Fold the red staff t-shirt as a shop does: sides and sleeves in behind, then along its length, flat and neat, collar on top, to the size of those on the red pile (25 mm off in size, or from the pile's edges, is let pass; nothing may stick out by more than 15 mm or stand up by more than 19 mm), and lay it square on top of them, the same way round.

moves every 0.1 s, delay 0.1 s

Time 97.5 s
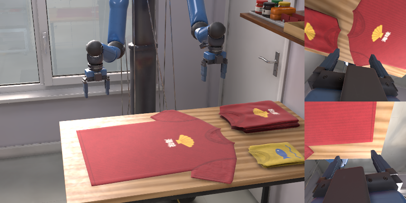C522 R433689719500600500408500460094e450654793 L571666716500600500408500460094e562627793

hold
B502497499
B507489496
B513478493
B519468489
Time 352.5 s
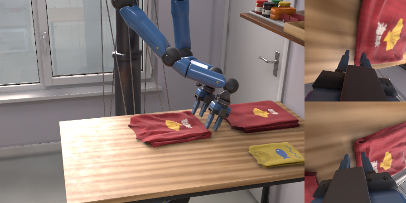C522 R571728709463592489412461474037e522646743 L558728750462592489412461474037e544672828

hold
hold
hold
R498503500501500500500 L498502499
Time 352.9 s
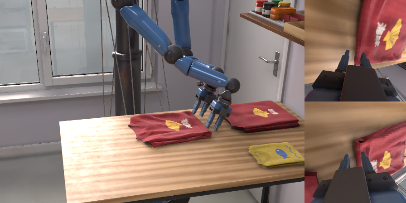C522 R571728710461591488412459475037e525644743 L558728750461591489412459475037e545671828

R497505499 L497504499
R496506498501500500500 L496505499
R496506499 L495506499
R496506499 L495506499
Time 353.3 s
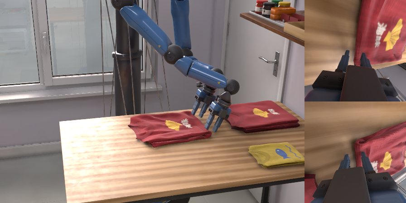C522 R570729709461591489412459474037e525644742 L557729750461591489412460475037e545671828

R496505499 L496506499
R498503499 L497504500
R498503499500500500496 L498502500500500500496
R498502499 L498501499
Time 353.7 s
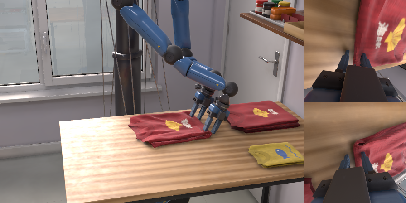C522 R569732709461591489412459474037e524644742 L555732749461591489412460475037e544672828

R497503499500500500492 L498501499500500500492
R497503499 L498502499
R496503499500500501489 L498501499500500501496
R497502499 L498501499
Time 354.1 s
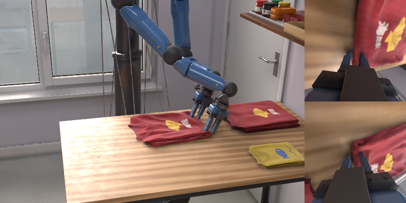C522 R568732709462592489412460474029e523645742 L555732749461591489412460474029e544672828

R497502499500500500496 L499501499500500500496
L499501499
R498502499500500500497
hold
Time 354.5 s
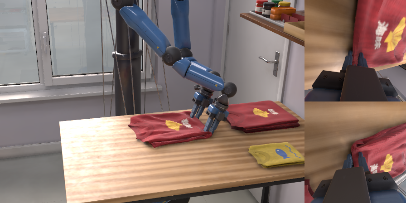C522 R568732708462592489412460474021e522646742 L554733749461591489412459475021e544672828

R498501499500500501497 L499501499500500500495
hold
hold
R499501500
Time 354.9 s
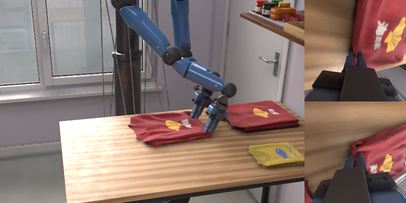C522 R567733708461591489413459474016e523646742 L554733749461591489412459474016e544672828

R499501500500500500496 L499500500500500500497
hold
R499501499500500500494 L499500500500500500494
R499501499500500500494 L499500500500500500494
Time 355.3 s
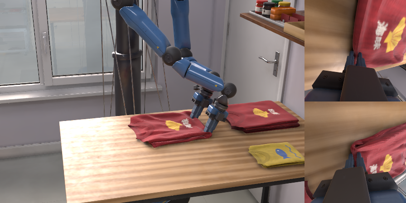C522 R567733708461591489413459474008e522646742 L553733749461591489412459475007e544672828

R499501500 L499500499
R499501500
hold
L500500500
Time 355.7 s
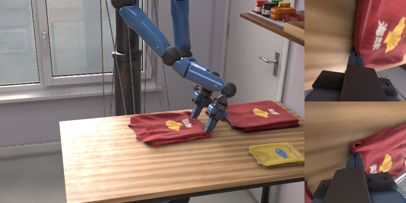C522 R567732708461591489413459474007e522646742 L553733749461591489412459474005e544672828

hold
hold
R499501500 L500499500
R500500500500500499500 L500497500
R500497500 L500495500
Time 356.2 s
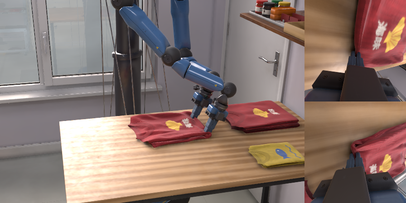C522 R567732708461591489413459474007e522647742 L553732749461591489412459475005e544672828

R501494500 L501493500
R502491501499500500500 L502491500
R503489501 L503489501
R505487502500500499490 L505487502
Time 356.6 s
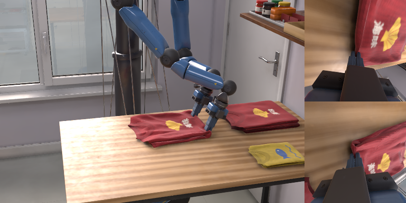C522 R567729708461591488412459474006e520648743 L554729749461591489412459475005e544672828

R506486502 L506486502
R507485502 L506485502
R508484502 L507485502
R508485503 L508486503500499499500
